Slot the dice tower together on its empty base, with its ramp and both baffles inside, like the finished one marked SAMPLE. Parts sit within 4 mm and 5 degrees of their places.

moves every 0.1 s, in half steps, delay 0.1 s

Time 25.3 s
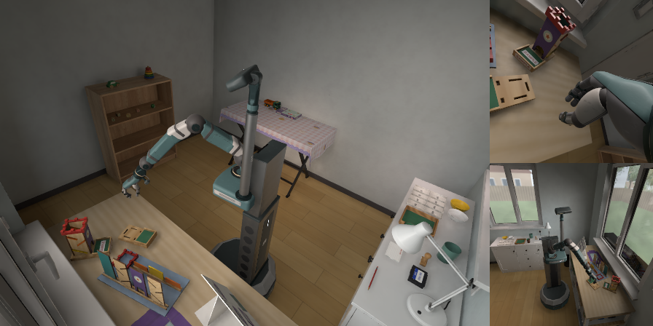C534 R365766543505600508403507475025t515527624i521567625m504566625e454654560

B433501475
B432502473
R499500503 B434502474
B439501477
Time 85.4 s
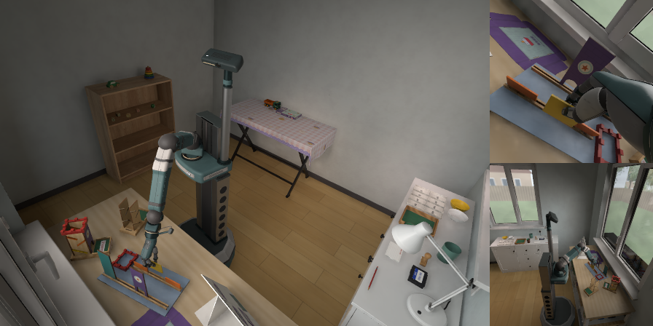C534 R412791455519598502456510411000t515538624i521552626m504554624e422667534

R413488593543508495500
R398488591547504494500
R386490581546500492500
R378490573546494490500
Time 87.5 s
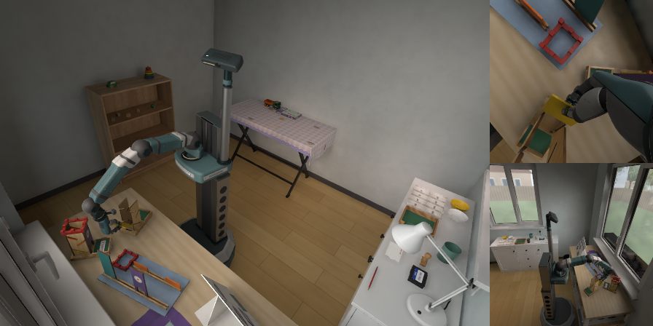C534 R353789504537561570480579442000t515538624i521552625m504554625e385687544

R498502501506506498500
R499504503506506498500
R500504506
R502508510
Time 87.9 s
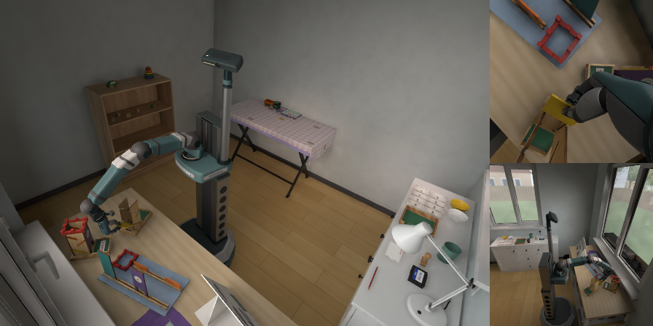C534 R353789505541558571479581446000t515538624i521552625m504554625e384690544

R503510514
R503508514
R503508514
R503508512500500500500
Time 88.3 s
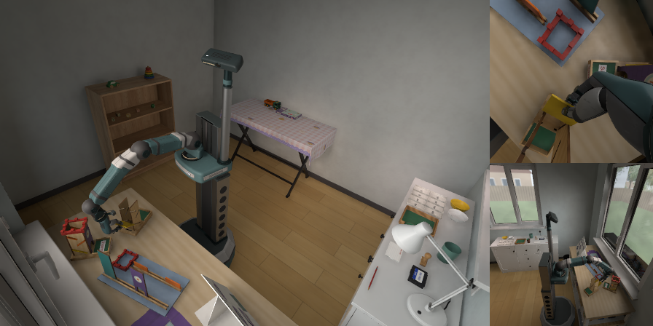C534 R354791508541558570479581445000t515538624i521552625m504554625e383689545

R503506507
hold
hold
R504506509499496498500t503519492i499486494m501494497
R507512519499494498500t503520492i499485494
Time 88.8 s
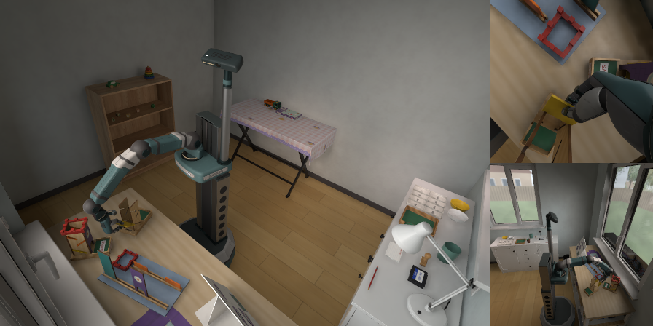C534 R354792508541558570479581446000t515538624i521552625m504554625e383688545

R509516527499496498500i498485493
R509518529i497484493
R508520529500502500500
R508522529
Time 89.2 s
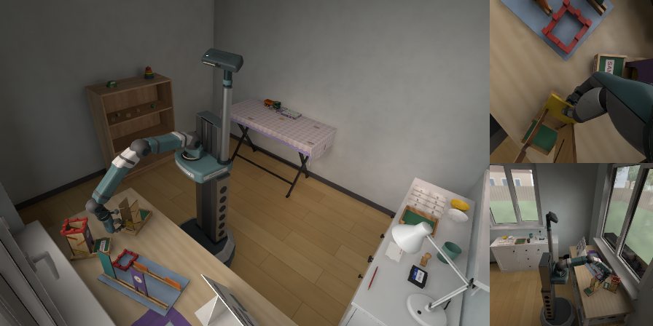C534 R356795513540558571481581445000t515538624i521552626m505554625e383686546

R508522531500504500500
R508522529
R508522529500502500500
R508520525500502500500
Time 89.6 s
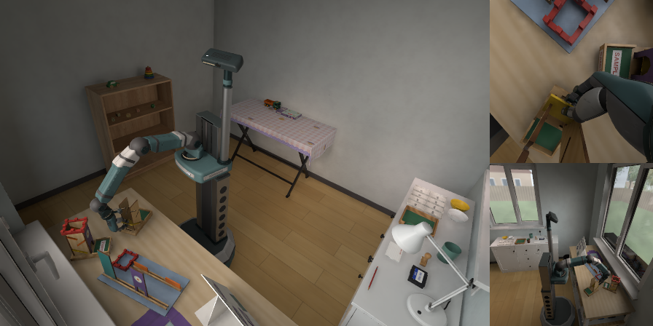C534 R357799518541558570480581445000t516538624i523551625m505553624e382685547

R506520521
R504518516500502500500
R501514508
R499510498
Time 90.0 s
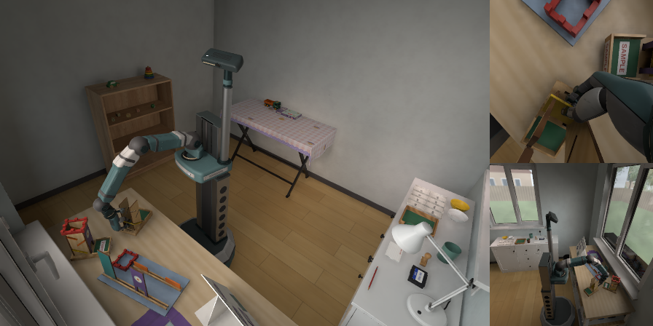C534 R358802522542558570479581445000t516537624i523551625m505552624e381685548

R499504498t502522491i497487494m500497499
R499498498t501518494i497490496
R498496501t501506498i499497499m500499500
Rt500499500i500501500m500501500
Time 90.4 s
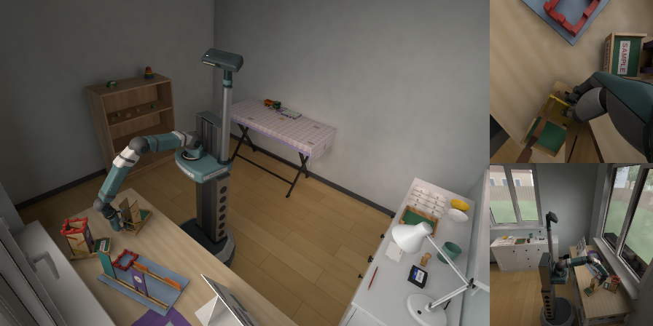C534 R358802522542558570479581445000t516536624i523551625m505552624e381685548

Rt500497500i501503499m500503499
Rt500495500i501504499m500505499
Rt500489499i500515499m500512500
Rt499492500i499514500m500511501
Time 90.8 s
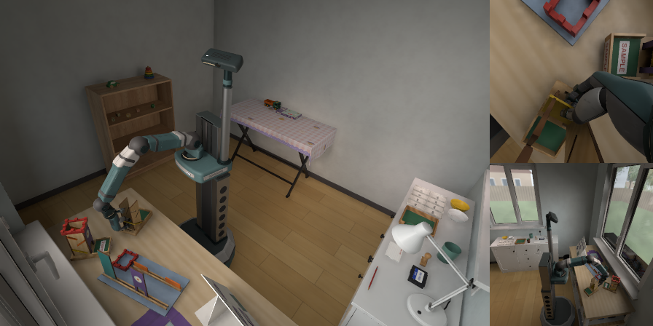C534 R358802522542558570479581445008t516532624i524554625m504557624e381685548

Rt499496500i498510501
Ri498503501
Rt500501500
Rt500501500
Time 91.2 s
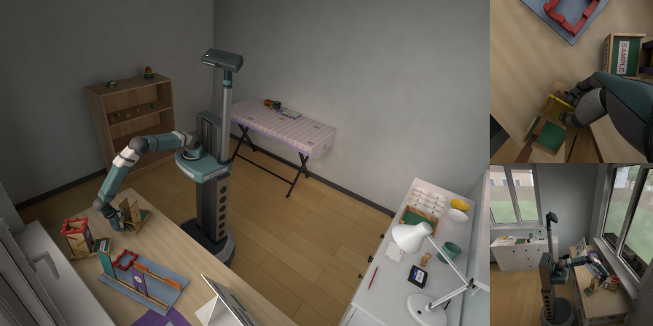C534 R358802522542558570479581445024t515527624i522566626m504566625e381685548

hold
hold
R500498500
R501498502
R501498502
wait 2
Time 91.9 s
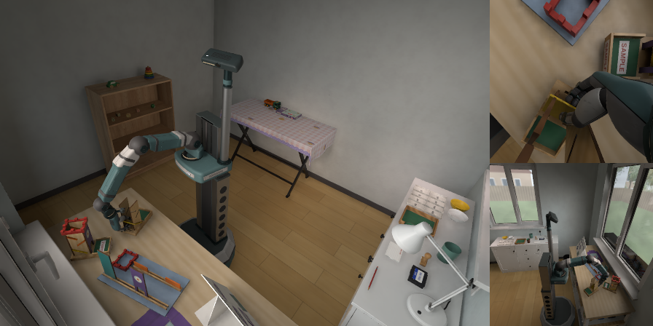C534 R358801522542558570479581445024t515527624i522566626m504566625e381684548

hold
Rt500504500i500494500m500496500
hold
Rt500504500i500494499m500496500
Rt500504500i500494499m500496500
Ri500495500m500496500
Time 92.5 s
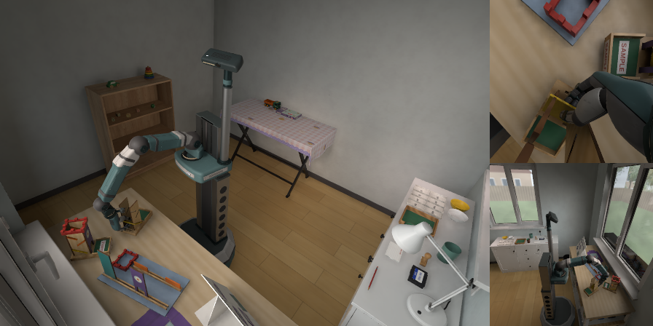C534 R358801522542558570479581445016t515531624i522561625m504562625e381684548

Rt500504500m500496500
Rt500504500i500496500m500496500
Rt500504500i500495500m500496500
Rt500504500i500495500m500496500
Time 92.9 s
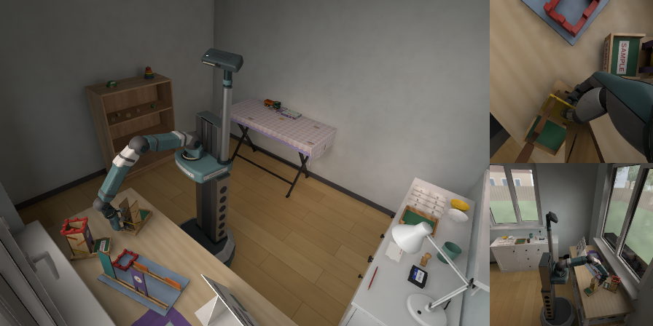C534 R358801522542558570479581445006t516535624i522555625m505557625e381684548

Rt500504500i499498500m500496500
Rt500499500i499500499m500496500
Rt500505498i499495498m500499499
Rt501514495i499489496m500497498
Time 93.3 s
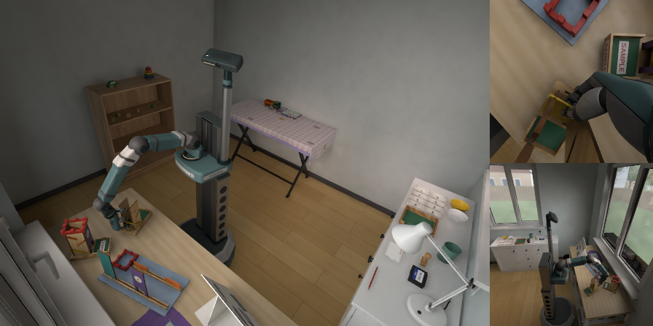C534 R358801522542558570479581445003t515536625i521554626m504554626e381684548

Rt502522491i499485494m500495496
R501502502t502522491i499485493m500494496
R500508506m500494497
R500510504i498485494
R500510500i497486494
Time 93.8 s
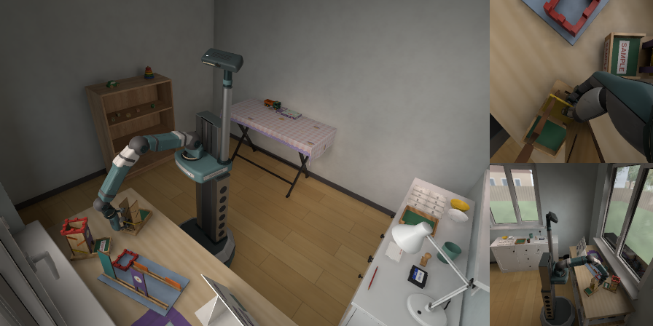C534 R358802522542558569479581445000t516538624i523551625m504553624e381685549

R500506500
R500500500
R500498500t501512496i501493497m500498499
R498498501t501500500i502499500m500500499
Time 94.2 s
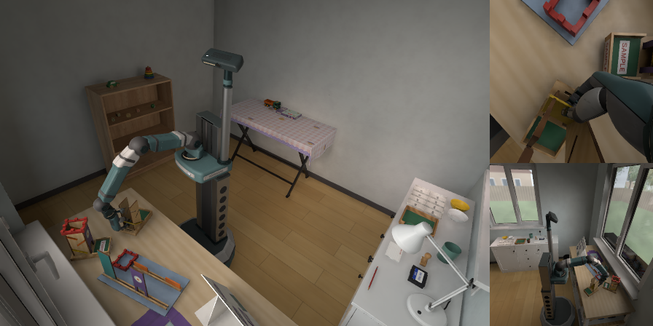C534 R358802522542558570479581445000t515537624i519551625m504553624e381685548

Rt501497500i501502500m500502500
Rt500495500i501503500m500504500
Rt500490500i500513500m500511501
Ri500515499m500511501
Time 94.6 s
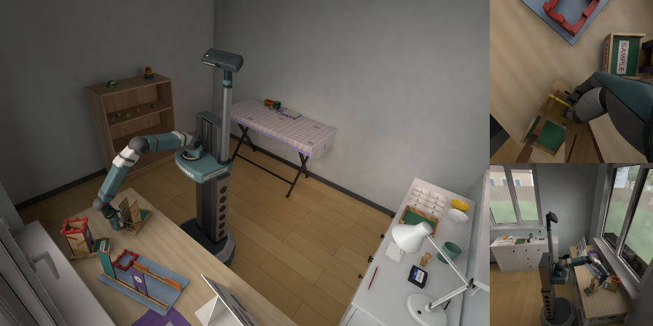C534 R358802522542558570479581445007t516533624i521554625m504556624e381685548

Rt500495500i500511500
Ri500504500
Rt499501500
hold
hold
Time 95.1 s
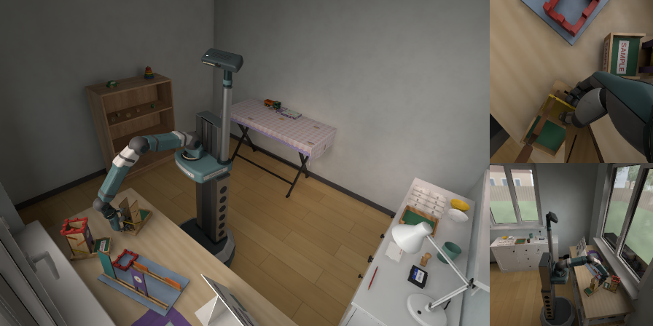C534 R358802522542558570479581445024t515527624i521566625m504566625e381685548

hold
R496488484500498500500
R490474465498494501500
R482462445494488502500
R473456440488482507500t500505500i500495500m500495500
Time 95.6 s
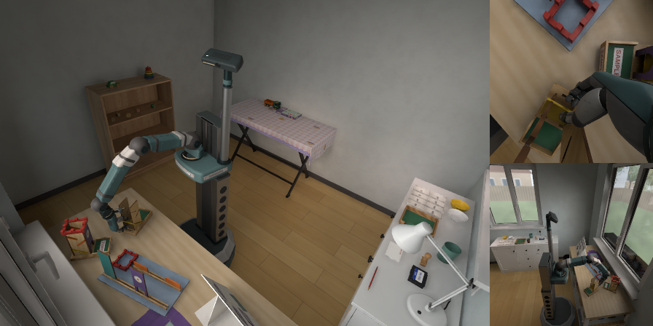C534 R356797516539560570481580443024t515527624i521566625m504566625e382685547

R460462454474474515500
R446472479463468526500t500505500i500495500m500495500
R432480525460478534500t500505500i500495500m500495500
R426484567463494536500t500504500i500495500m500495500
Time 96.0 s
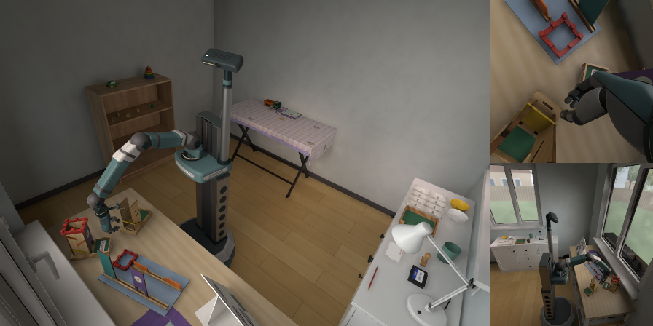C534 R344792511515579560482562423012t515533624i521561625m504560625e383674551

R440492602471518531500t500504500i500495500m500495500
R461500622477536524500t500505500i500494500m500495500
R483508628483552516500t500505500i500494500m500495500
R500514627484560509500t500505500i500494500m500495500
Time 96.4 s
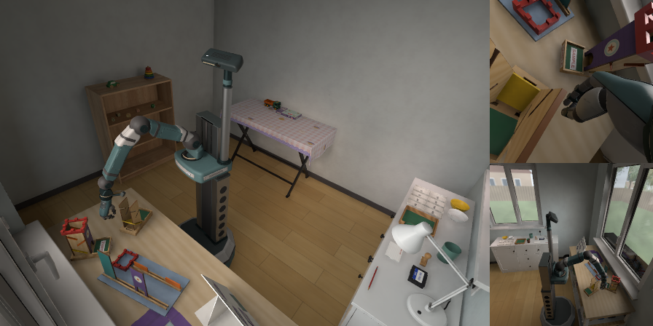C534 R335792533511590542454542422000t515538625i521554626m504554625e380660566

R515518617484562504500i500497500m500499500
R527520605484562502500t500505498i499495498m500498499
R536524589484560502500t501509497i499493497m500496498
R538530573484554502500t501508498i499495498m500497499
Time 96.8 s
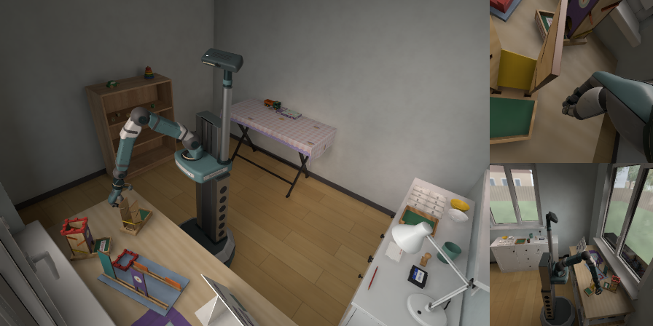C534 R341796554524594523423533445000t514541624i521549625m504550625e378655576

R530546548489538500500t501505499i500499499
R521558526494520500500t501505499
R512558508t501504499i500501500m501500500
R508548503
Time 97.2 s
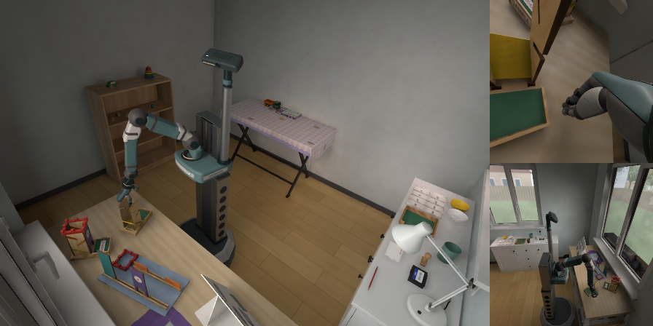C534 R346807560526596513414529459000t514540625i521548625m504549625e372662577

R504528500i501501500
hold
Rm499500500
Rt501503499i500501500
Ri500502500
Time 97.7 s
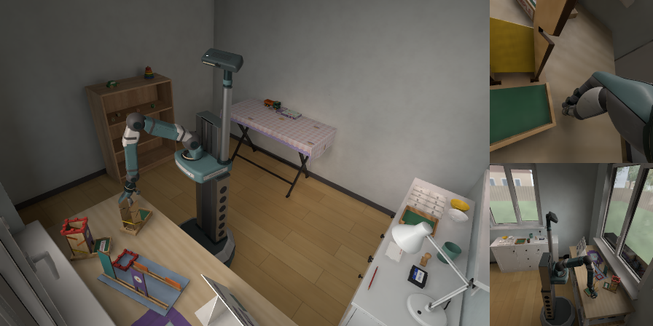C534 R346810560526596513414529458000t514540625i522549625m504550625e371665576

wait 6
R505512496500498500500
R514522492
R526520496500496500500
R538508502500496500500
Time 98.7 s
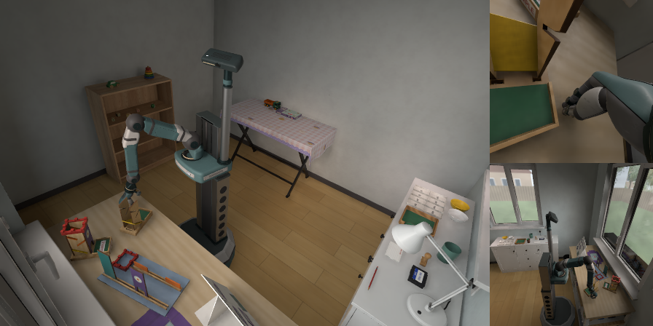C534 R348813559526596513414529457000t514540625i521549625m504550625e370667574

R551502508500496500500
R558500509500494500500
R561500508500494500500t501503499
R559500507500494500500
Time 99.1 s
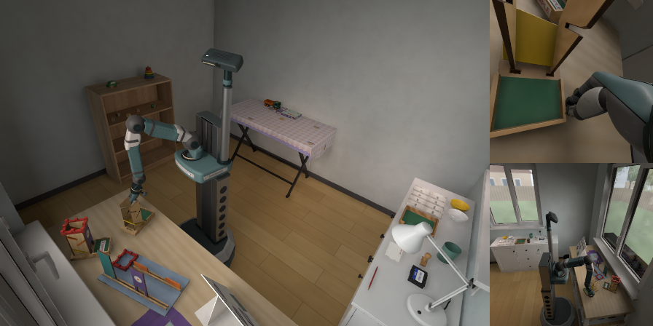C534 R358813561525596514416529454000t514540625i521549625m504550625e372666572

R555500504500492500500
R546502501500492500500
R528502500t501506498i500500499m501499500
Rt501504499
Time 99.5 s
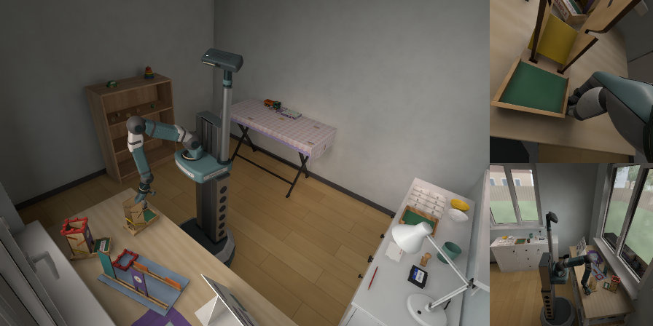C534 R368813562524596515418529450000t514540625i521549625m504550625e373667569

Rt501504499
hold
R500496500t501505499
R494482507500502500500t502506499i499499500
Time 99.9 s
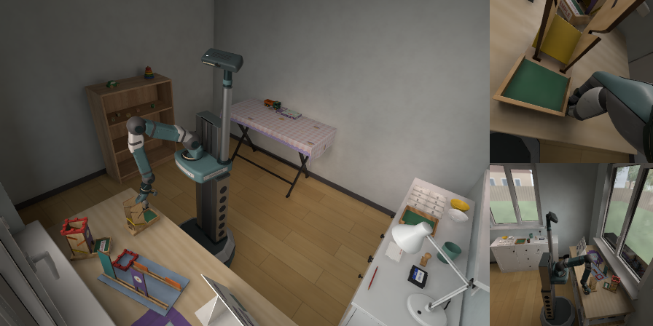C534 R369813561525596515418529450000t514540625i521549625m505550625e373667569

R482464509502506499500
R462442498501506497500t502502499i500504500m499504500
R443428477504504494500t501493500i500510501m499510501
R424436451504500490500t501487500i500514500m500511500
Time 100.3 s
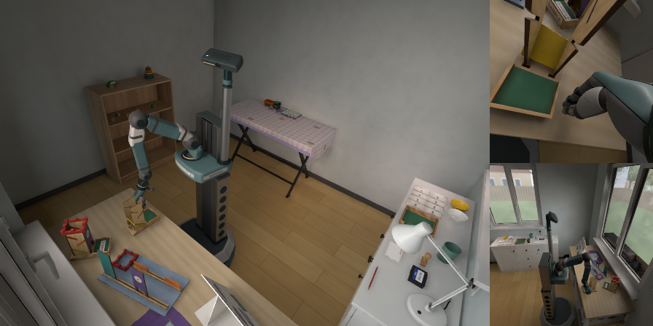C534 R362803560527595515417531453000t515540624i521553626m504554625e378656574

R413452427506498489500t500487500i500513500m500513500
R410462411504496490500
R418466399505494491500t500496500
R438470389502490495500
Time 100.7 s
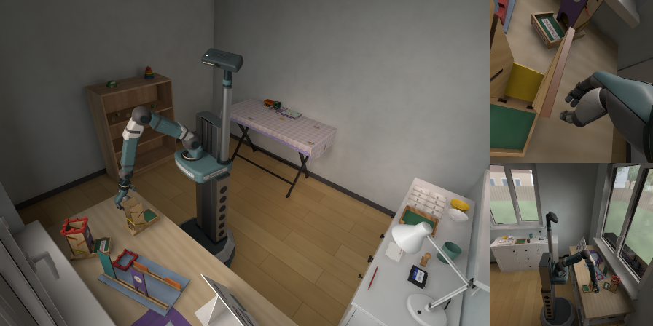C534 R345794543534592520421539452023t515528624i521566626m504566625e381655571

R460474380499488498500
R488478373497486503500
R513484372494482507500
R539492377489480509500
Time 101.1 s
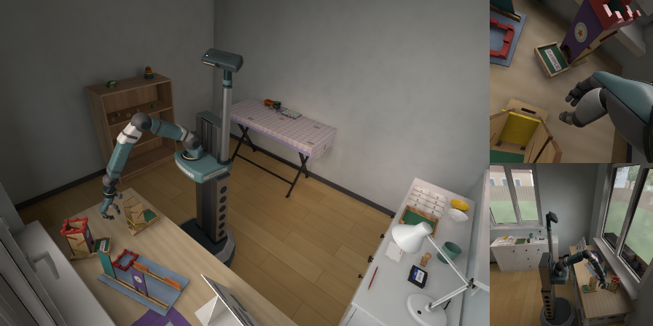C534 R341789518531593522427538443024t515527625i521566626m504567625e384660561

R556498382487480512500
R574502390486480512500
R585504395483478511500
R592506402483478511500
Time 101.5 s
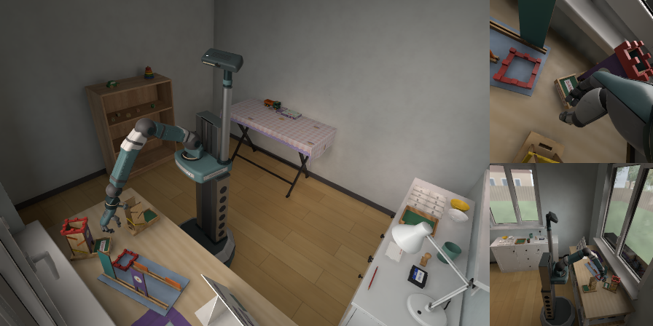C534 R354789495521596516434526430024t515527625i521566626m504567625e393661552

R596508405482478509500
R600510410482478509500
R602510411483478507500
R602508411483480505500
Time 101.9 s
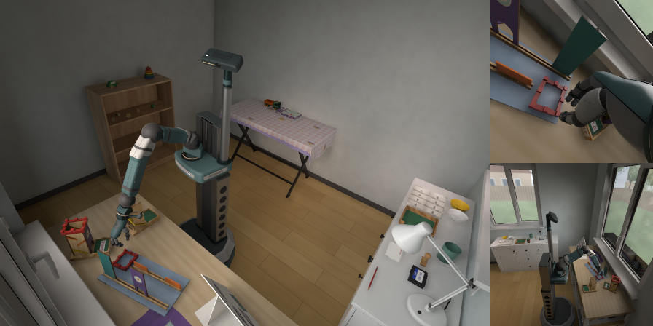C534 R373791476512599508445513417024t515527625i521566626m504567625e403664543

R600508412484480504500
R594512417486480503500
R579518429488484503500
R551530456492490501500
